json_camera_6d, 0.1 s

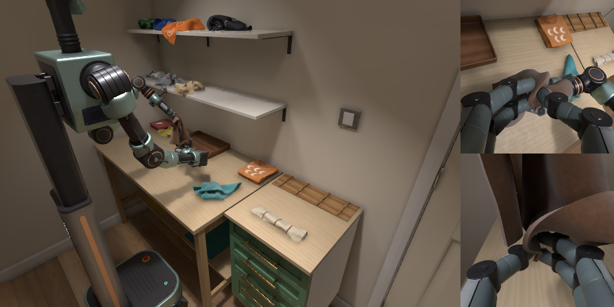R -289 -31 1459, -61 -23 76, 79 -10 60, 0, tips 0 -7 146, 12 7 148, -12 6 148. L -314 -211 1391, 70 65 29, 26 14 -96, 0, tips 0 7 143, 12 -10 145, -12 -9 145. Base. Camera 816, -3 -88 -48
{"right": {"position": [-0.289, -0.031, 1.459], "rotation": [0.057, -0.968, -0.243, 0.790, -0.105, 0.604], "gripper": 0.000, "thumb": [0.000, -0.007, 0.146], "index": [0.012, 0.007, 0.148], "middle": [-0.012, 0.006, 0.148]}, "left": {"position": [-0.314, -0.211, 1.391], "rotation": [0.662, -0.746, 0.069, 0.259, 0.142, -0.955], "gripper": 0.000, "thumb": [0.000, 0.007, 0.143], "index": [0.012, -0.010, 0.145], "middle": [-0.012, -0.009, 0.145]}, "base": [0.000, 0.000, 0.000]}

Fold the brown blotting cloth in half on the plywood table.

{"right": {"position": [-0.277, -0.028, 1.445], "rotation": [0.114, -0.972, -0.206, 0.771, -0.044, 0.635], "gripper": 0.000, "thumb": [0.000, 0.021, 0.129], "index": [0.012, -0.017, 0.135], "middle": [-0.012, -0.016, 0.135]}, "left": {"position": [-0.314, -0.209, 1.392], "rotation": [0.691, -0.722, -0.032, 0.184, 0.219, -0.958], "gripper": 0.000, "thumb": [0.000, -0.012, 0.131], "index": [0.012, 0.005, 0.138], "middle": [-0.012, 0.008, 0.137]}, "base": [0.000, 0.000, 0.000]}
